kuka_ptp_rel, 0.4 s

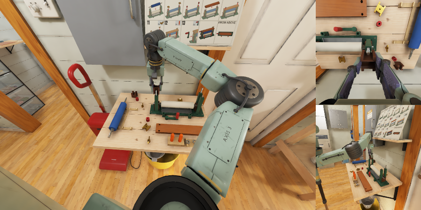R joints 23 107 -75 91 -78 101 -125, 716 225 189, 10 2 -99, -28 96 -1, 33. Torso joints 606. Base. Head 21 43. Camera 233 30 540, 68 26 -69, 36 -93 0

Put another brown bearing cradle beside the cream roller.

PTP_REL {A1 0.38, A2 -1.56, A3 -1.33, A4 1.72, A5 -1.33, A6 -1.53, A7 0.71}
GRIP(25.4)
